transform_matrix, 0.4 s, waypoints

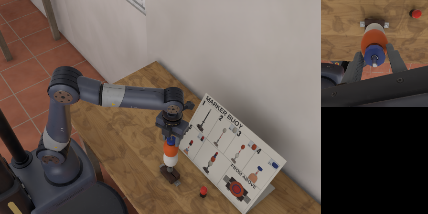R 414 -284 266, 0 0 -100, 33 -94 0, 44. Base. Camera -56 -819 1302, 40 51 -77, 79 -62 0
matrix: 0.944 0.330 -0.002 0.414 0.330 -0.944 -0.001 -0.284 -0.002 0.001 -1.000 0.266; gripper: 0.044
base: 0.000 0.000 0.000

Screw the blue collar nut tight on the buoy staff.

matrix: 0.379 0.926 -0.001 0.413 0.926 -0.379 -0.001 -0.285 -0.001 -0.001 -1.000 0.267
